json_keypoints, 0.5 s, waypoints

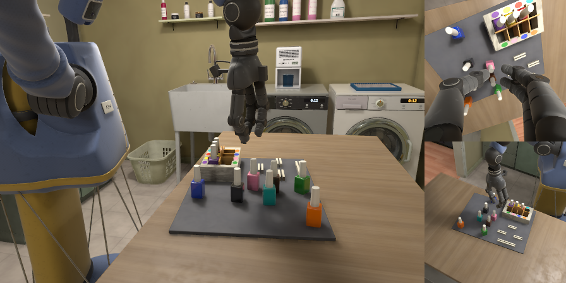R 603 -457 154, 7 12 -99, 55 82 14, 22, tips 0 -23 177, 15 21 178, -15 22 178. Base. Camera 506 -1176 348, 1 96 -29, 100 -2 -3
{"arm": {"points": [595.0, -471.7, 272.4, 591.4, -474.3, 150.7, 614.4, -440.0, 156.4], "thumb": [0.0, -22.8, 176.8], "index": [15.2, 21.3, 178.5], "middle": [-15.2, 21.5, 178.0]}, "base": [0.0, 0.0, 0.000]}

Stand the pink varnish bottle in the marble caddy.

{"arm": {"points": [613.4, -486.5, 235.1, 610.9, -490.0, 113.4, 628.5, -452.7, 119.1], "thumb": [0.0, -23.0, 177.1], "index": [15.2, 21.5, 178.4], "middle": [-15.2, 21.1, 177.9]}, "base": [0.0, -0.1, 0.000]}
